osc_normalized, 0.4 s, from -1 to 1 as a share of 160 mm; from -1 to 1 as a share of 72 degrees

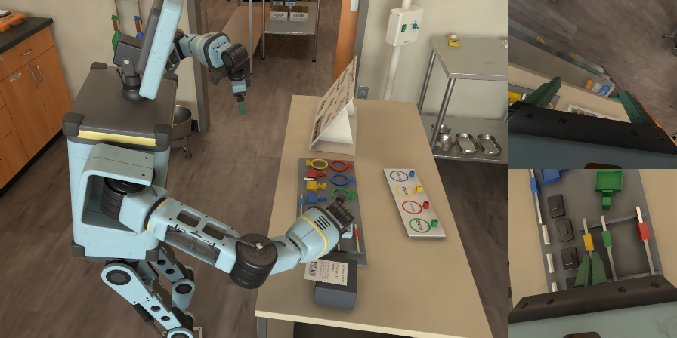R 572 -124 26, 9 47 -88, 98 -21 -1, 4. L 337 401 245, 8 22 -97, -6 97 21, 110. Base. Camera 255 -1007 992, 7 79 -60, 99 -10 -1

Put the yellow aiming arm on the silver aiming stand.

[-0.001, -0.005, 0.202, 0.000, 0.000, 0.000, 1.00, 0.000, 0.000, 0.000, 0.000, 0.000, 0.000, -1.00, 0.000, 0.000, 0.000]
